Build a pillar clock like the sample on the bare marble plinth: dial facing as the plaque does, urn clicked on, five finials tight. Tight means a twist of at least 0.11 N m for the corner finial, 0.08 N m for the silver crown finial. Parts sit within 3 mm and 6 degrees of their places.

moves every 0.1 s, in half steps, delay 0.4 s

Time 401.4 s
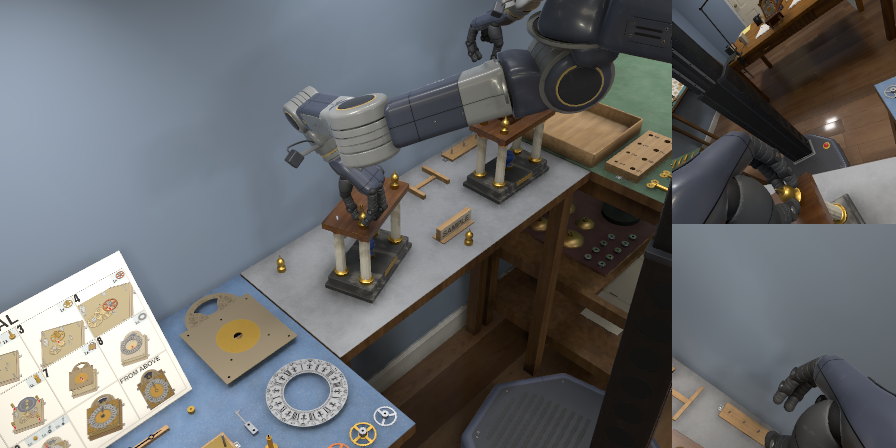C539 R575686629500600501432499574027t515525625i524568625m506568625r490540566l479539559e669621628 L498711518501600500414500551009t516466624i524443625m506441625r490457556l478458551e501631469

hold
hold
L497494497499490501500t497490497i498507497m500506497
L497494497499474501500t500499500i499500500m500500501e501498490
L497494497500442500500t500501500i500498500m500499500
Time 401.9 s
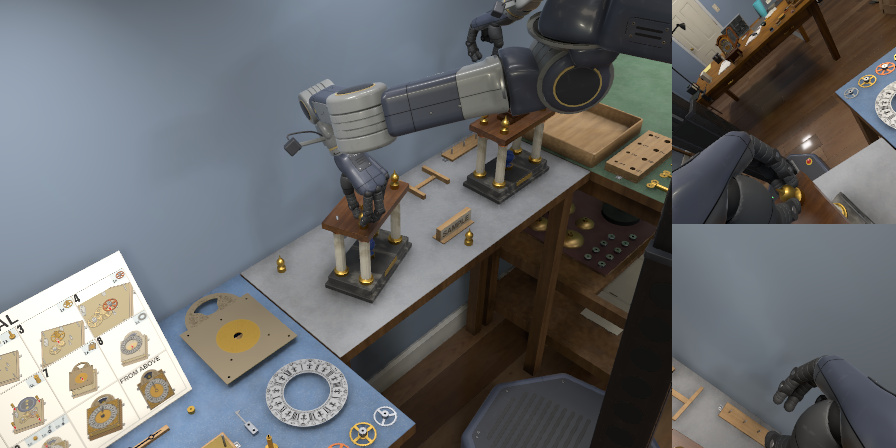C539 R575686629500600501432500574027t515525625i524568625m506568625r490540566l479539559e669621628 L498711518501600501432500573009t516466624i524443625m506442625r490457556l478458551e500629474

L498494496500412500500t501503500i500497500m500498500e509516446
L501498496500398500500t501504500i500497500m500498499
L500498497500396500500t500504500i500495500m500497498r500501502l500501501e521520421
L503500497500396500500t499502500i499496500m500497498r500503503l500500503
L503498497500396500500r500502506l500501503e536516408
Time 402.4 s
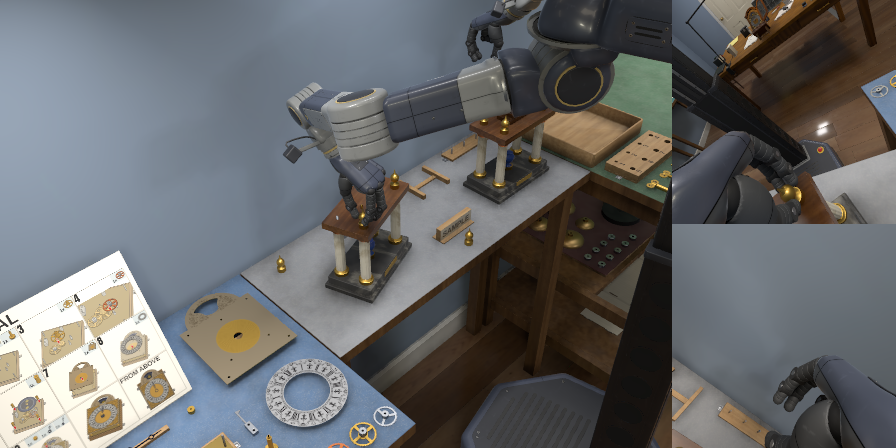C539 R575686630500600501432500574027t515525625i524568625m506568625r490540566l479539559e669621628 L498710518500600500412500548013t516468624i525440626m506438627r490457556l478458551e500630471

L504498498501396499500r500501504l501502506
L504498498503398500500m500501500l501501503e551510409
L503498500501398501500r500500502l500500503
L501500499500398500500m500501501r500500502l500500502e552498428
L503500500501410499500r500500502l500501503
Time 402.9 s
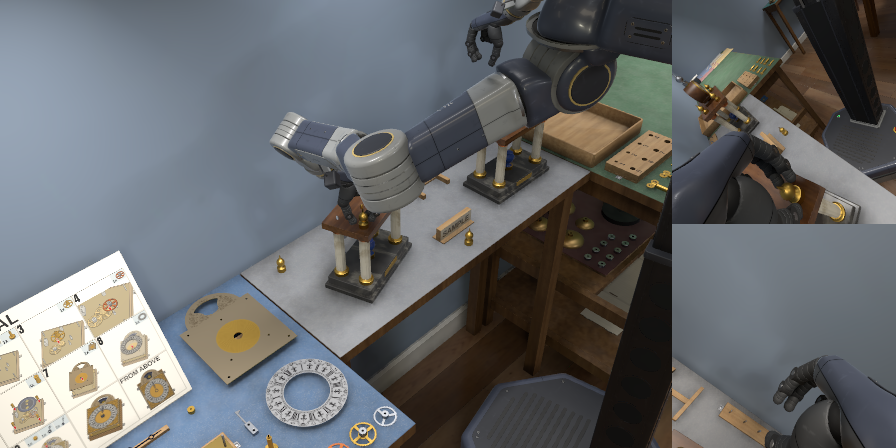C539 R574686629500600501432500574027t515525625i524568625m506568625r490540566l479539559e669621628 L497710518500600500412500453022t516471624i524435625m506434625r490460561l478459554e507635449

L503498500501422501500t499500500r500500502e521462462
L503498500501428501500r500500502e499436480
L504498498500436500500e497454492
L506498500501444499500e515504487
L504500501501448499500e533550482
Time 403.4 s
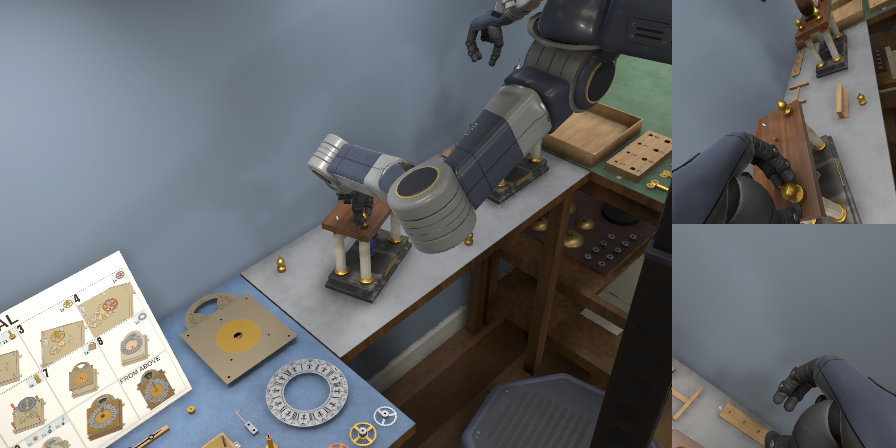C539 R575686629500600501432499574027t515525625i524568625m506568625r490540566l479539559e669621628 L498710518500600500484500401022t516472624i524435625m506435626r490460564l478461559e521636427

L503500500500444500500
L501500499499434501500
L499498499499426501500
L497498500499416501500
L499498501499404501500
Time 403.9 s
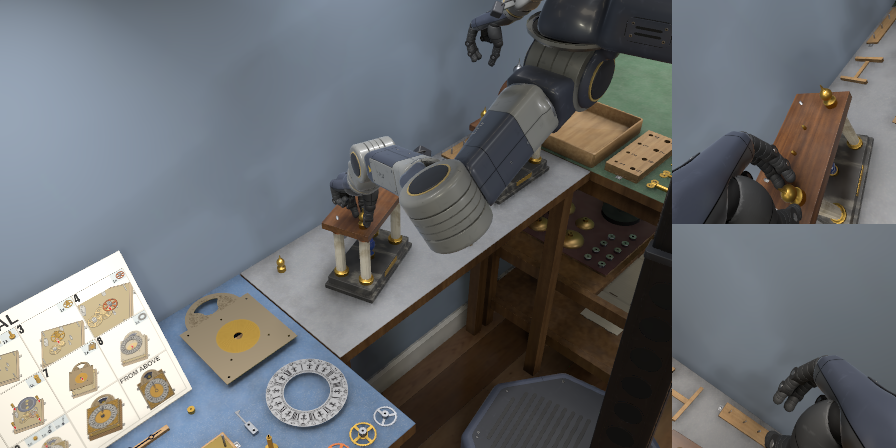C539 R574686629500600501432500574027t515525625i524568625m506568625r490540566l479539559e669621628 L498710518501600500539500408022t515472624i524435625m506435626r490460566l478461560e524632422

L500498500499402501500
L501500499499410501500e521586593
L503502497499436499500
L503502497499472499500
hold
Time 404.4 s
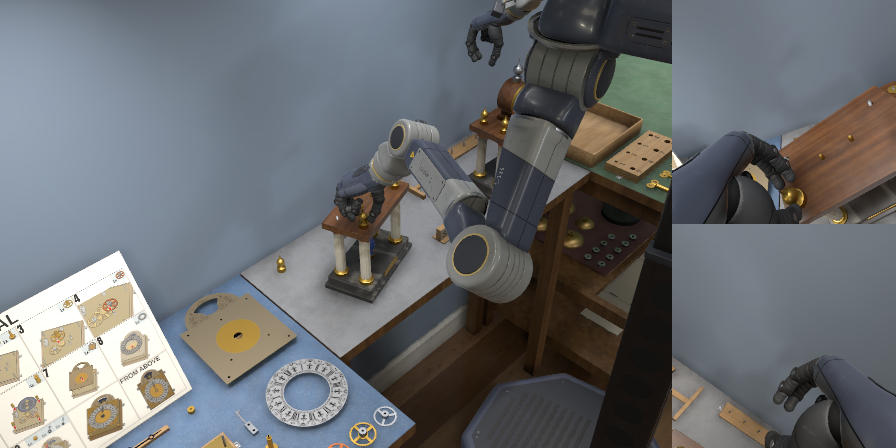C539 R575686629500600501432500574027t515525625i524568625m506568625r490540566l479539559e669621628 L498710519500600501593500463022t515472624i524435625m506435626r490460566l478461560e541664429

hold
Li500501500m500502500
L506500497t500496501i500505500m500506500
L506498497500504500500i500505500
L504498498500512500500t500495500i500506500m500506500
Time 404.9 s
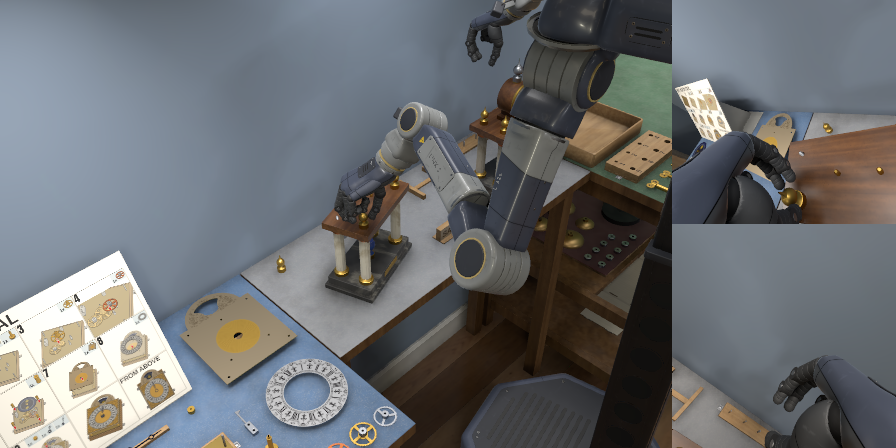C539 R575686629500600501432500574027t515525625i524568625m506568625r490540566l479539559e669621628 L498710519500600501600500500022t515472624i524435625m506435626r490460566l478461560e545676443

L504500498500518500500t500494500i500506500m500506500
L503500497500524500500t500497499i500501499m500502499
L503500497500532500500t501488496i499505497m500506496r500500499l501500499
L504500498500534500500t502479492i498510496m499510494r500500497l501500497
L504498498500534500500t502474489i497514495m499512494
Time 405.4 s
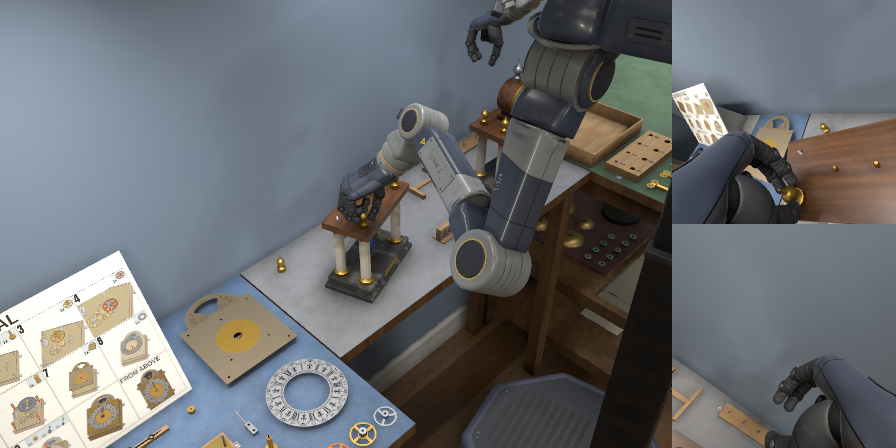C539 R575686630500600501432500574027t515525625i524568625m506568625r490540566l479539559e669621628 L498710518500600501600500494013t515468625i524440626m506440626r490460566l478461560e545675442

L501498499500536500500t500476490r500500497l501500497
L501498499500534500500t499483494i498510496m500509496r500500497l501500497
L501498499501532501500t497483494i498511496e483460471
L501498499503528500500t497480493i498513496r500500497l500500498
L503498500501516499500t497477491i497514495m500509496r500499497l500500498
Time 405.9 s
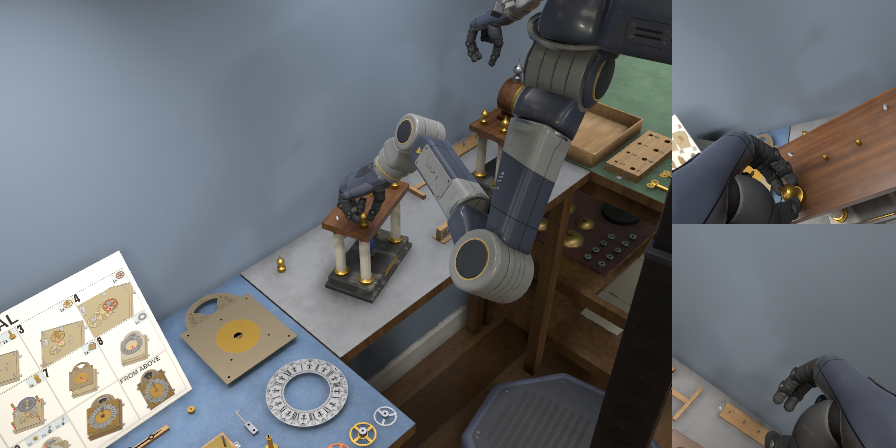C539 R574686629500600501432500574027t515525625i524568625m506568625r490540566l479539559e669621628 L499710518500600500594500465009t517465624i524440625m506442625r490460563l479461557e543668433

Lt496476490m500509495l500500498
Li497515494r500499498l500499498
Lt495477490
L503498500500502500500
L504498501500514500500m500509496r499499499l500499499
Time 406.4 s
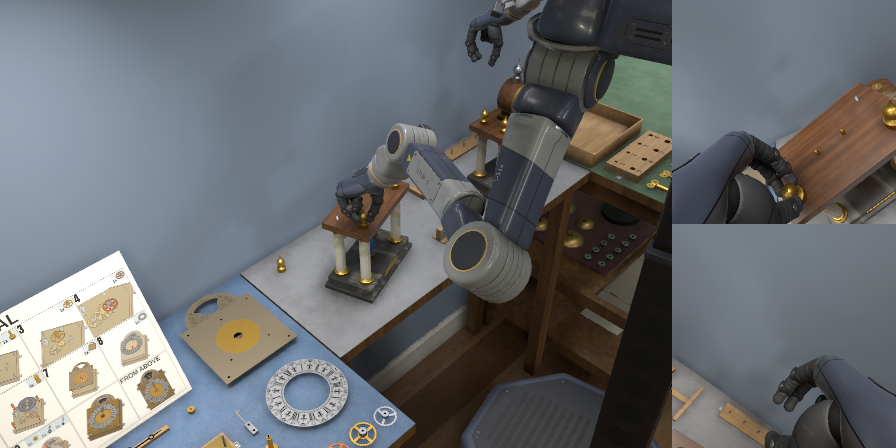C539 R574686629500600501432500574027t515525625i524568625m506568625r490540566l479539559e669621628 L498710518500600501583500444009t519465624i524439626m506443625r491460558l479461554e540659426

L503498503500524500500
L503498503500528500500t494477490r499499499l500499499
L504498501501530501500
L504498501501528501500t492477490m500507496r500498499
L504496501500524500500
L504496501500514500500
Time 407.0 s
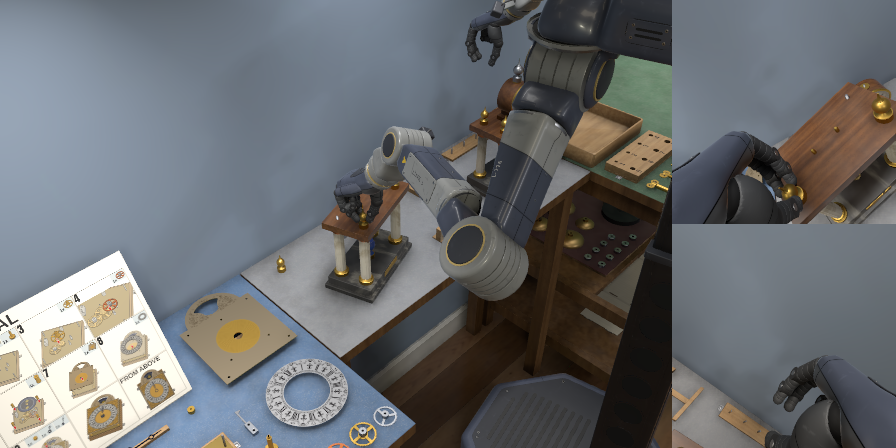C539 R574686629500600501432499574027t515525625i524568625m506568625r490540566l479539559e669621628 L498710518501600500576500435008t519465624i524440625m505444625r490458556l478459551e538656424

L504496501500506500500
Lt491477490
hold
Lt496484494i498512496m500505498
Lt498494498i500504499m500502499
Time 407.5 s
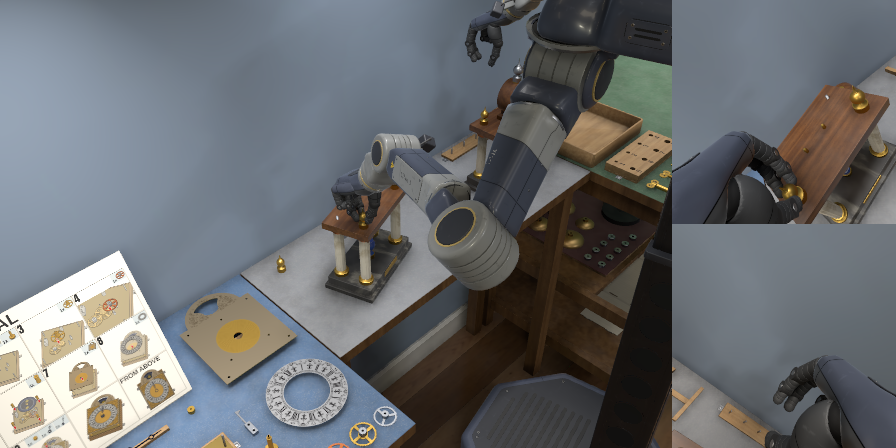C539 R574686629500600501432500574027t515525625i524568625m506568625r490540566l479539559e669621628 L498710518500600500562500422008t519465624i523439626m505444624r490457555l478459551e534647421

L506496503t501501500i500499500m500499500
Lt500502500i500498500m500498500
Lt500503500i499497500m500497500
Lt500504500i500496500m500496500
Lt498506500i500495500m501491500r500502504l500500503
Lm501490500l500501503
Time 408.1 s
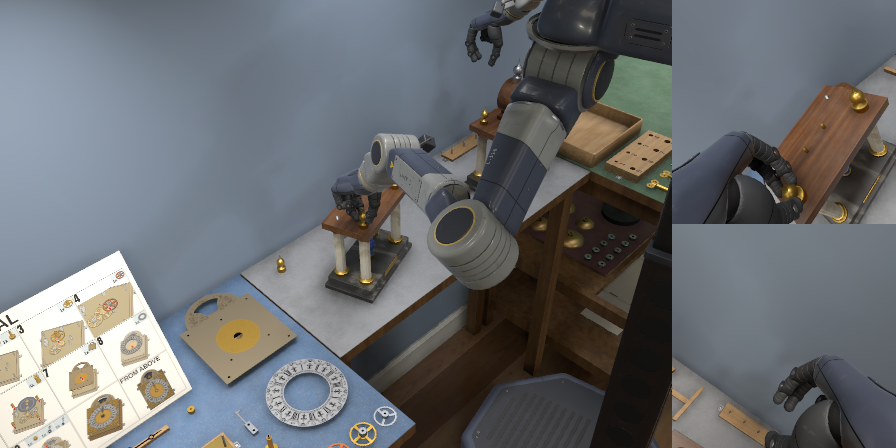C539 R574686629500600501432500574027t515525625i524568625m506568625r490540566l479539559e669621628 L498710518500600500562500422011t519466624i524437626m505443625r490457555l478459551e533647421

Lt497504500m502492500r500502507l501502506
Li500500499m501498500r500501504l500501504
Ll500500503
Lm500502500r500500502l500500502
L501496499r500500502
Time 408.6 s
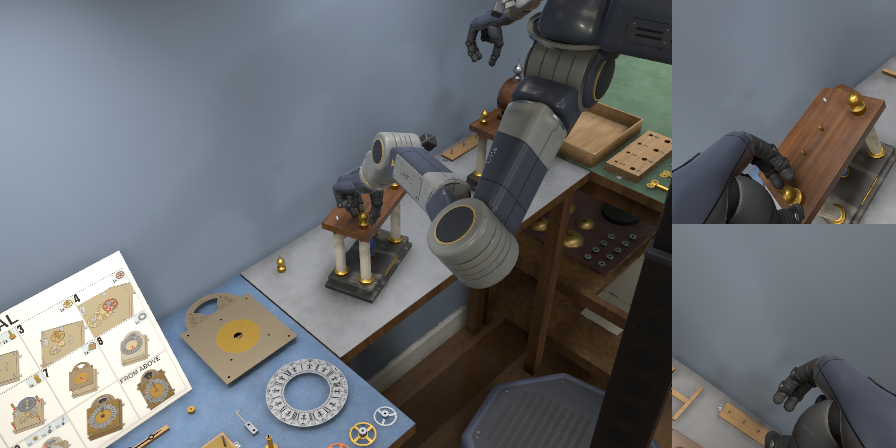C539 R575686629500600501432500574027t515525625i524568625m506568625r490540566l479539559e669621628 L499709519500600500562500421026t517473624i524432626m506432625r490459559l478459554e533647422

L501486499r500500502
L499476499r500500502l501500501
L483476492500498500500
L463484490500496500500
L435496503500492500500e464482521
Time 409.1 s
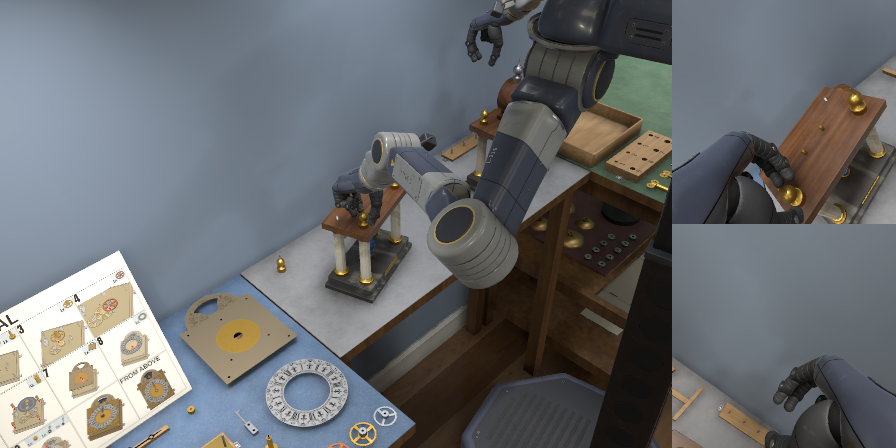C539 R574686629500600501432500574027t515525625i524568625m506568625r490540566l479539559e669621628 L499709518500600500562500421027t515474624i523432625m506432625r490459564l478460558e533647422

L417506519499490499500
L411512538497490500500
L412518549499488501500
L417534549499486501500e454518571
L427554541500486500500e465524571
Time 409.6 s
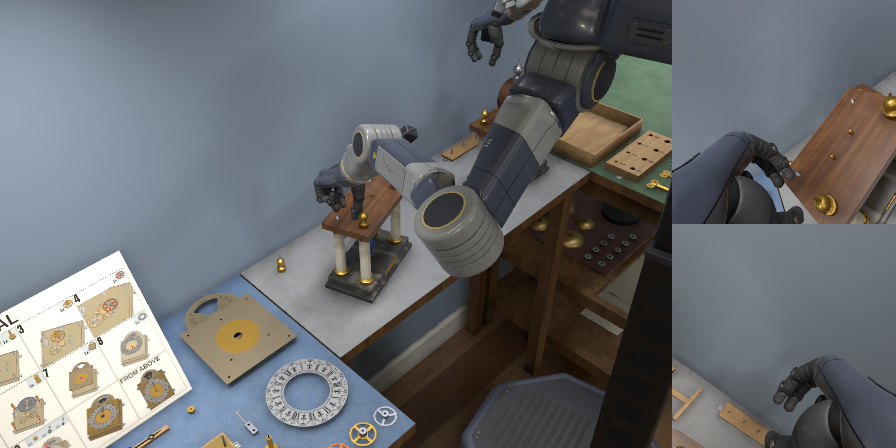C539 R575686629500600501432499574027t515525625i524568625m506568625r490540566l479539559e669621628 L488705519501600500565500424027t515474624i523432625m506432625r490459566l479460559e529642423

L442574534501486501500e479536567
L454588526502486504500e490544564
L459594524502486504500
L460594523500488503500
L463588520500488503500
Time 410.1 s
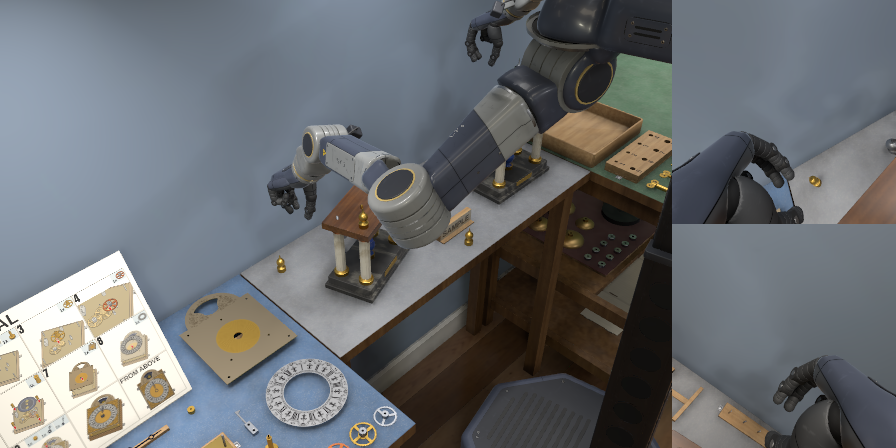C539 R574686629500600501432500574027t515525625i524568625m506568625r490540566l479539559e669621628 L465716531502600499574498432027t515474624i523432625m506432625r490459566l479460559e515646441

L467578518500488503500
L478562512500492503500
L490546505
L499524499
hold
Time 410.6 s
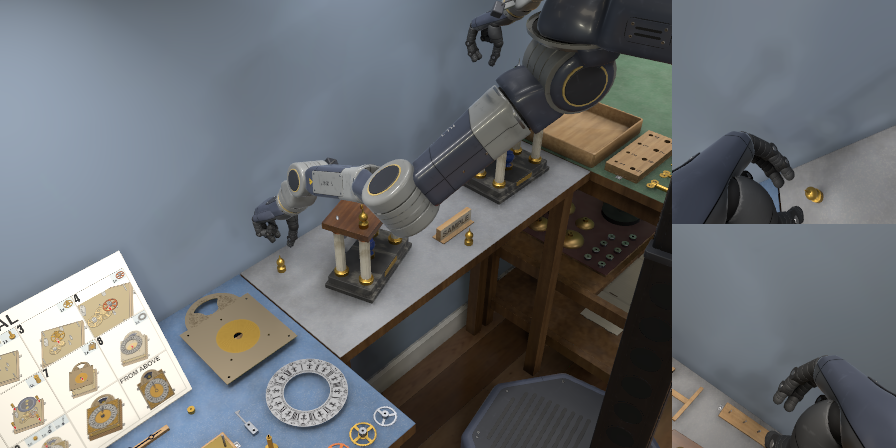C539 R574686629500600501432499574027t515525625i524568625m506568625r490540566l479539559e669621628 L453740538501600499581499442027t515474624i523432625m506432625r490459566l479460559e513656460

hold
hold
hold
hold
L503498500
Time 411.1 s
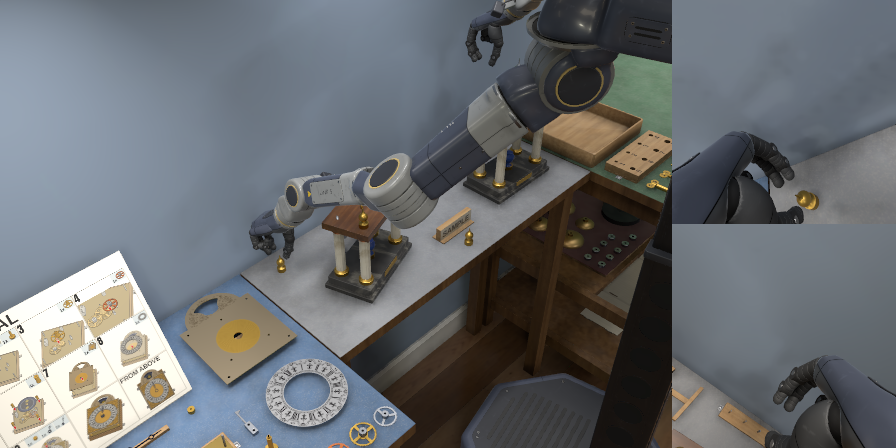C539 R575686629500600501432499574027t515525625i524568625m506568625r490540566l479539559e669621628 L450748539500600499583499444027t515474624i523432625m506432625r490459566l479460559e514660469

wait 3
L503506500500498500500e496498510
L503516500e499502516
L503524500503498500500e502506521
L501528499e505508524
L501524499500500500500
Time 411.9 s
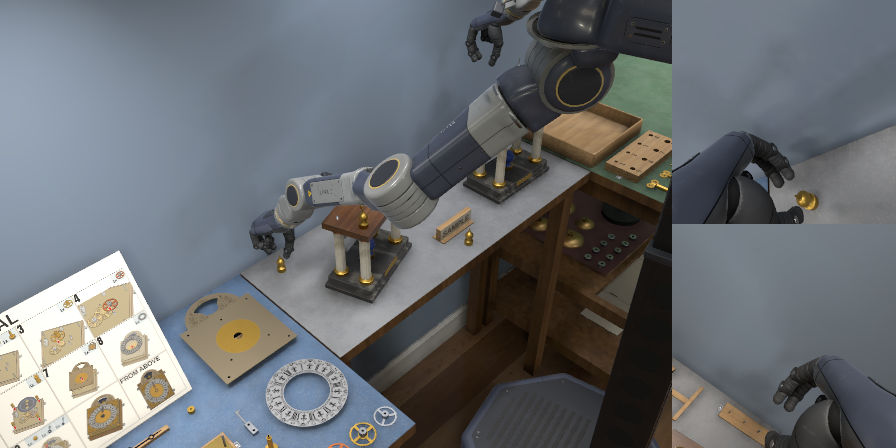C539 R575686629500600501432500574027t515525625i524568625m506568625r490540566l479539559e669621628 L451749540500600499583500444027t515474624i523432625m506432625r490459566l479460559e514660469

L501516499
L501506499
hold
hold
Lt500496500i500503500m500504500
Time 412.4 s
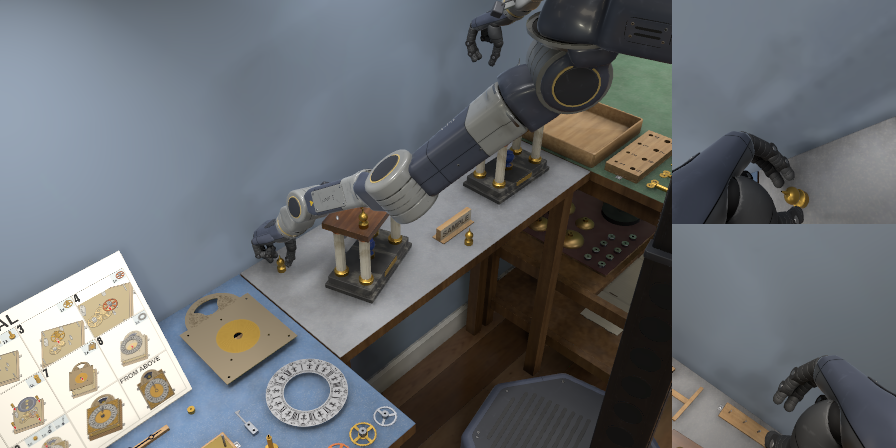C539 R575686629500600501432500574027t515525625i524568625m506568625r490540566l479539559e669621628 L451755540501600500583500445027t515474624i523432625m506432625r490459566l479460559e515662474

hold
Lt500496500i500503500m500505500
Lt499496500i500503500m500505500
Li500503500m500505500
Lt500496500i500503500m500505500
Lt500501500i500504500m500505500
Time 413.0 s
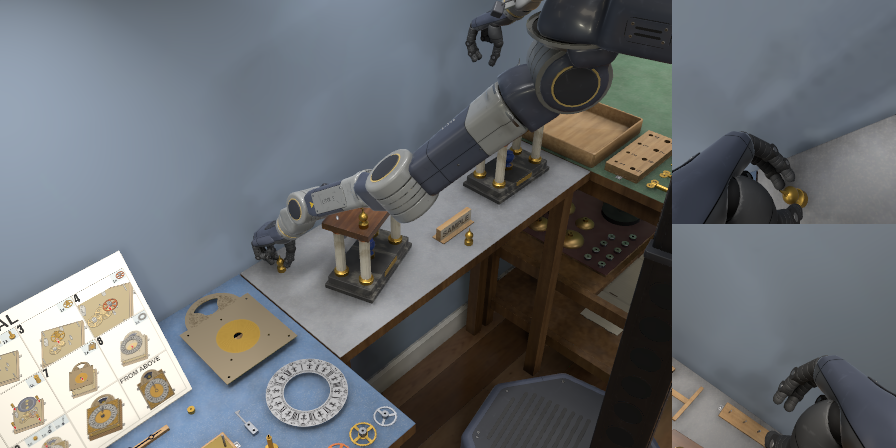C539 R575686629500600501432500574027t515525625i524568625m506568625r490540566l479539559e669621628 L450756540500600500583500445021t516471624i523435625m506436625r490459566l479460559e515662475

Lt500501500m500499500
Li500504501m500499500
Li500504501
Lt500498500i500500499m500501500
Lt501493498i499502498m500504498r500500499
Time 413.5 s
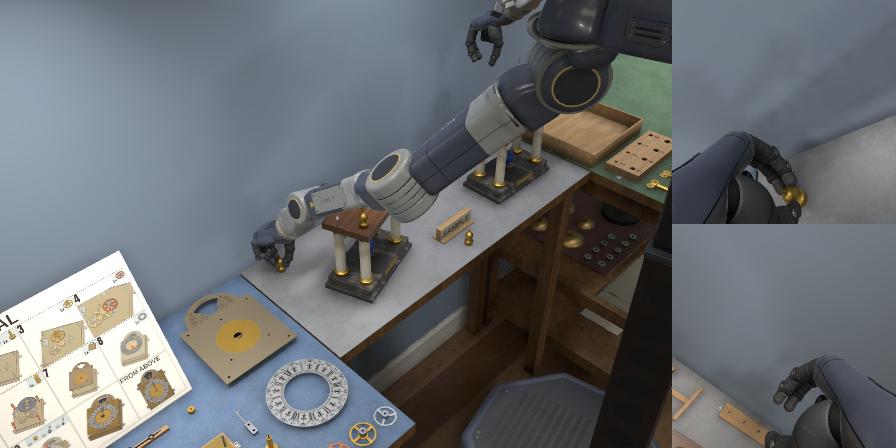C539 R575686629500600501432500574027t515525625i524568625m506568625r490540566l479539559e669621628 L450756540500600500583500445014t515470625i524439625m506441626r490459566l479460559e515662475

Lt501490497i499502498m500505498r500500497l500500497
Li499504499
L504490498t501490497i499505498m499505498r500500497
L507476498t501489497i499506498m499506498r500500497l501499498
L513458495500494500500l501499498
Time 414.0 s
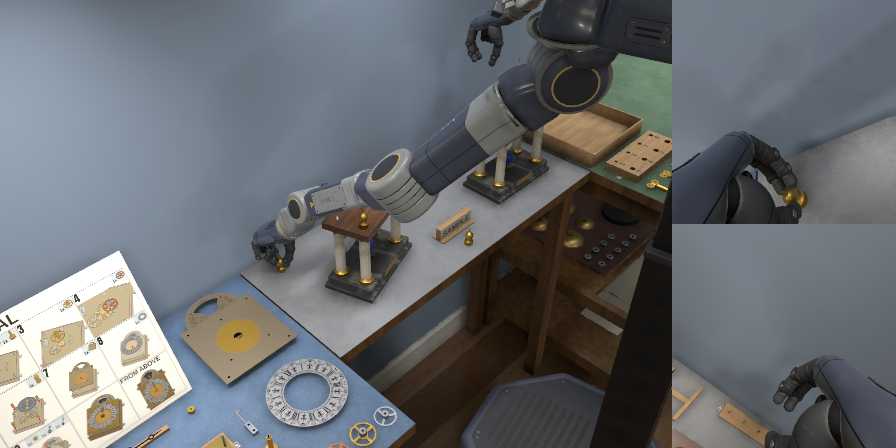C539 R575686629500600501432500574027t515525625i524568625m506568625r490540566l479539559e669621628 L451756540500600500583500445013t515469624i523441625m507441625r490459565l479460559e515662475

L524442492500486500500r500500497l501499498
L533426487500482500500t501488497l500500498
L538414486500478500500t501487496i499507498m500506497r500499497l500500498e509496443
L540408486500476500500t501485496i499508498m500507497l500500498e508492453
L540408486499476499500t501484495i499508497m500507496r500499498e506490464
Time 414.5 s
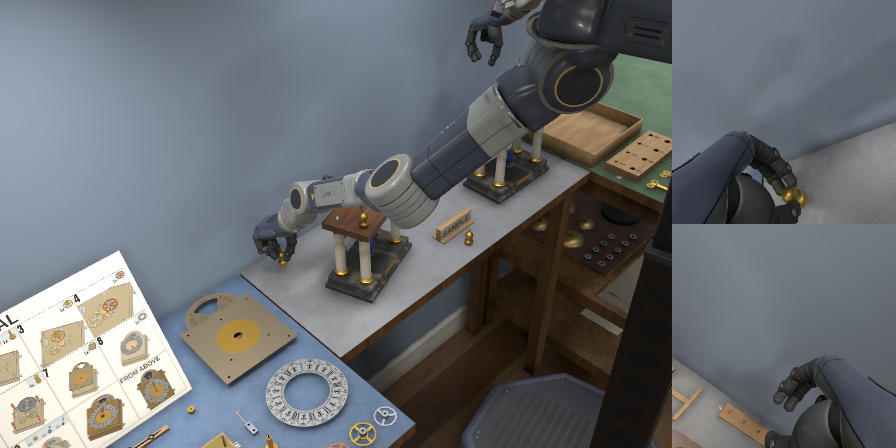C539 R574686629500600501432500574027t515525625i524568625m506568625r490540566l479539559e669621628 L452750539500600500585500447011t515468624i523441625m506442625r490459561l479459555e515661470

L543410485499478499500l500499499e504490471
L545412484499478499500r499499499l500499499e502492477
L550414481500476497500e501492482
L560422476500478497500e503494481
L567438472499480499500e508500483
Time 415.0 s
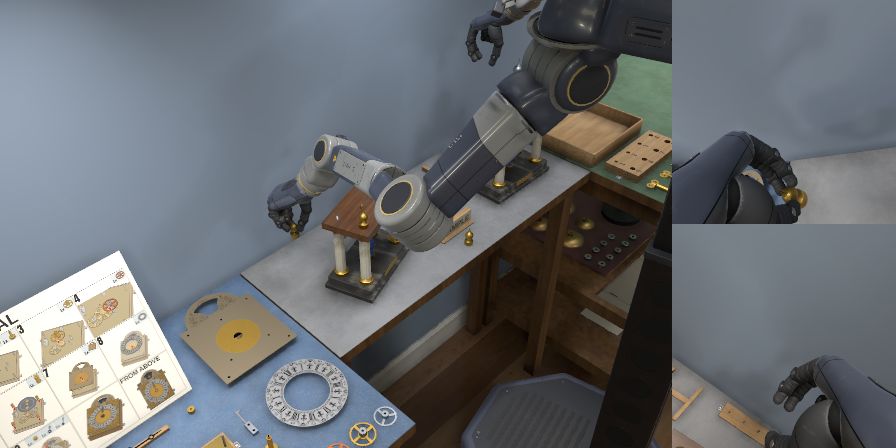C539 R575686629500600501432500574027t515525625i524568625m506568625r490540566l479539559e669621628 L462726536500600500594500467011t515467624i524442625m506442625r490458557l479459552e518660455

L569460469499482499500e514508485
L561484472499486499500e516512488
L543506480499490499500
L525514490
hold
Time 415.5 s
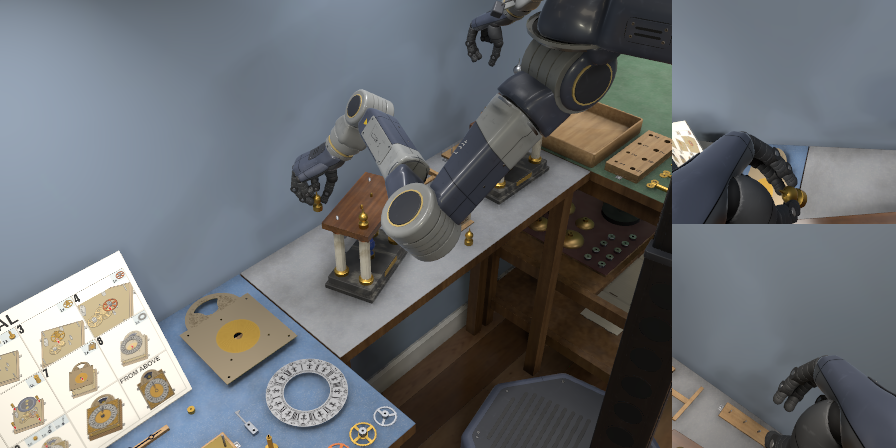C539 R575686629500600501432500574027t515525625i524568625m506568625r490540566l479539559e669621628 L477705529499600501599501487011t515467624i524442625m506442625r490458556l478458551e520659448

L504502498500500497500
hold
hold
hold
L501504499
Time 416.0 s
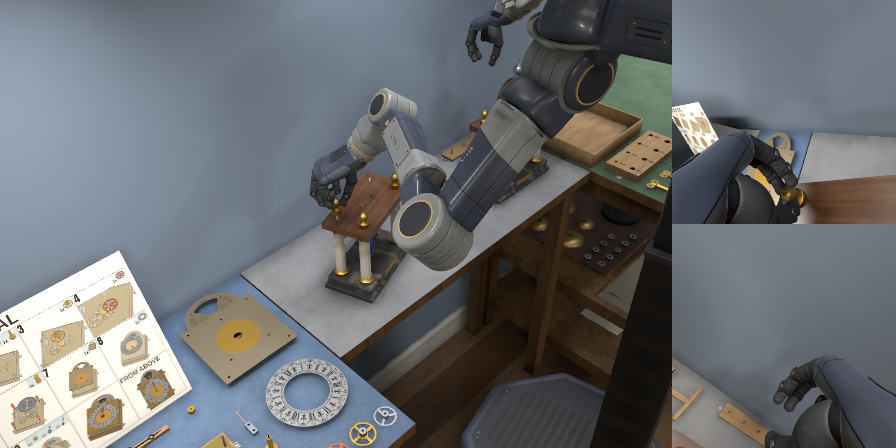C539 R575686629500600501432500574027t515525625i524568625m506568625r490540566l479539559e669621628 L485706526499600500600501494011t515467624i524442625m506442625r490458556l478458551e523662446

L501508499
L500508497
L500508497
L503508497
L503506497
L501504499
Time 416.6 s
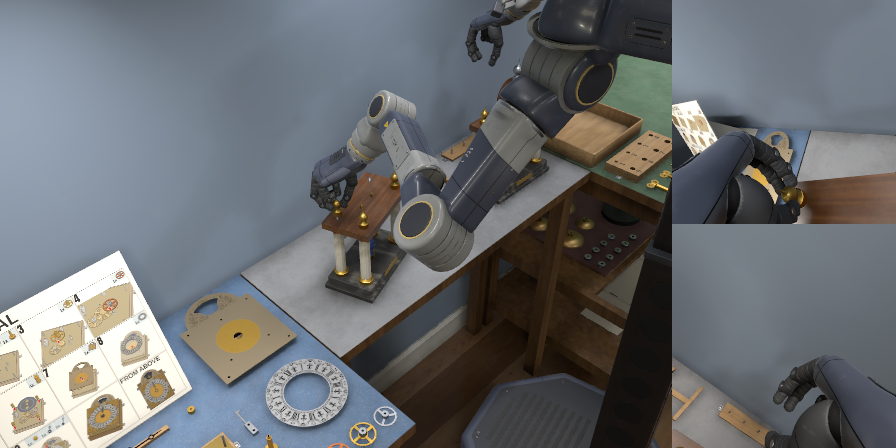C539 R575686629500600501432500574027t515525625i524568625m506568625r490540566l479539559e669621628 L485707526500600500600500494011t515467624i524442625m506442625r490458556l478458551e524662446

L501502499
L501500499
hold
hold
L501500499500546500500e498468460
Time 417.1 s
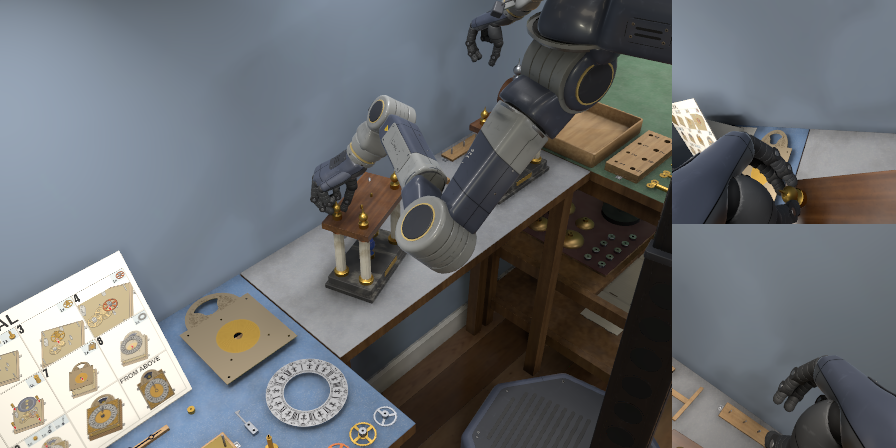C539 R575686629500600501432500574027t515525625i524568625m506568625r490540566l479539559e669621628 L485709526500600500600500494011t515467624i524442625m506442625r490458556l478458551e525663446

L501502499500592500500
L503502497500604500500e488414427
L503502497501598499500
L501502499501584499500e462396476
L501500499503566500500
L503500497501556501500
L501500499500552500500
